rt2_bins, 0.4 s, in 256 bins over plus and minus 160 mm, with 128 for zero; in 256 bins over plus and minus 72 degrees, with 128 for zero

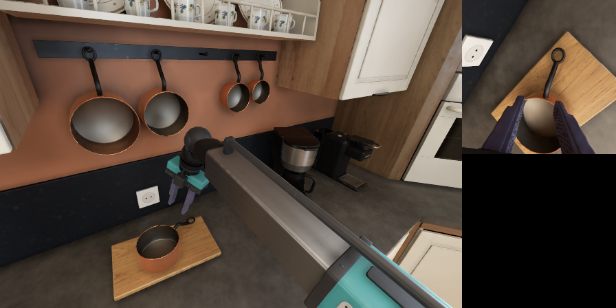R 603 667 183, 6 30 -95, -25 -92 -31, 45. Camera 100 414 665, 88 15 -46, 19 -98 5

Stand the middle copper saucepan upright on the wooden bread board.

0 128 128 139 128 128 128 165
